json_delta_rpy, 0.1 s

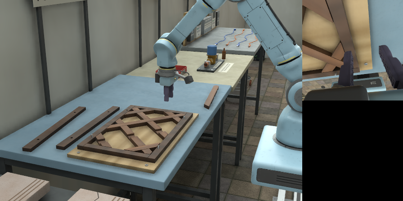R 535 0 74, 0 0 -100, 1 -100 0, 40. Base. Camera 75 1297 530, 35 -88 -32, -93 -37 -1

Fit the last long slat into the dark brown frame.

{"arm": {"position": {"x": -5.6, "y": -24.3, "z": 0.1}, "rotation": {"roll": 0.1, "pitch": -0.1, "yaw": -6.6}}}
